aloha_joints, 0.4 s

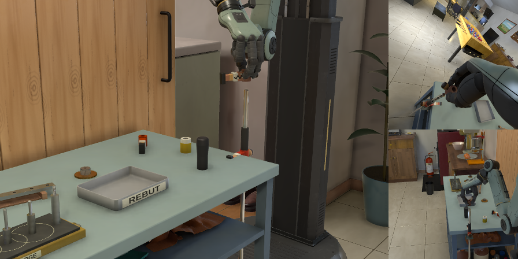R joints -10 13 119 31 -107 -40, 512 192 231, 0 0 -100, 41 91 0, 15, tips 20 37 149, 31 71 149, 8 72 150, -14 51 68. Torso joints 732. Camera 1701 1033 482, -73 -63 -28, -65 76 1
[-0.179, 0.225, 2.085, 0.545, -1.862, -0.694, 0.13, 0.020, 0.037, 0.149, 0.031, 0.071, 0.149, 0.008, 0.072, 0.150, -0.014, 0.051, 0.068, 0.732]

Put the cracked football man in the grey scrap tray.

[-0.178, 0.307, 1.989, 0.420, -1.735, -0.522, 0.00, 0.022, 0.064, 0.140, 0.029, 0.060, 0.145, 0.007, 0.059, 0.144, -0.014, 0.051, 0.068, 0.732]
